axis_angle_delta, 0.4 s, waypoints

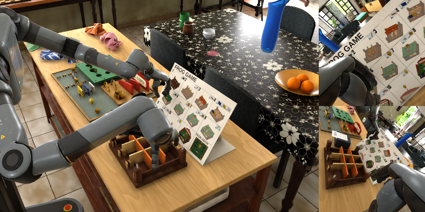R 537 -427 282, -1 1 -100, 56 83 0, 96, tips 17 -13 122, 29 106 123, 6 107 125, -18 107 121. L 680 32 192, -1 2 -100, -98 -17 0, 17, tips 17 -30 124, 25 -63 124, 6 -64 124, -13 -40 67. Base. Camera 326 -1125 983, 23 78 -58, 96 -29 -1

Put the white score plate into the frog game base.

right position: 0.0 0.0 0.0; thumb: 0.0 0.0 0.0; index: 0.0 0.0 0.0; middle: 0.0 0.0 0.0; ring: 0.0 0.0 0.0
left position: -0.4 15.5 0.0; rotation: -0.25 0.65 0.72 3.8; gripper: 1.7; thumb: 0.0 0.0 0.0; index: 0.0 0.1 0.0; middle: 0.0 0.0 0.0; ring: 0.0 0.0 0.0
base: 0.0 0.0 0.0
